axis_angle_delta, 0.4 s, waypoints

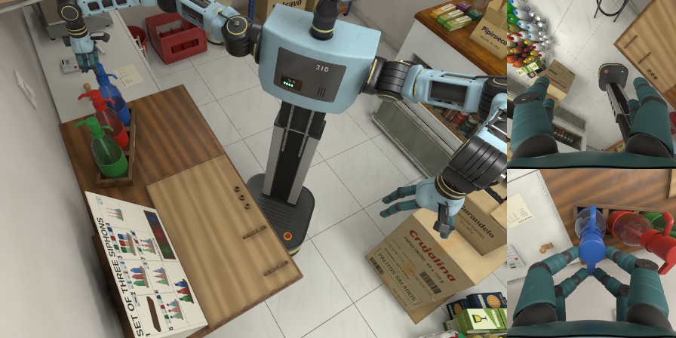R 194 -745 323, 5 -1 -100, 83 55 3, 28, tips 19 -21 130, 19 23 130, -19 9 130, -19 -12 130. L 465 347 504, 0 0 -100, 0 -100 0, 112, tips 19 66 131, 19 -66 131, -19 -66 131, -19 66 131. Base. Camera 901 75 1165, -52 -14 -84, -35 94 7

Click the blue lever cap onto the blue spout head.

right position: 0.0 -0.1 -0.5; rotation: -0.86 -0.34 -0.37 0.2; gripper: 1.3; thumb: 0.0 2.4 -1.0; index: 0.0 -3.9 -2.3; middle: 0.0 -3.5 -2.6; ring: 0.0 3.5 -2.3
left position: 0.0 -0.1 0.0; rotation: 0.99 0.05 -0.10 0.1
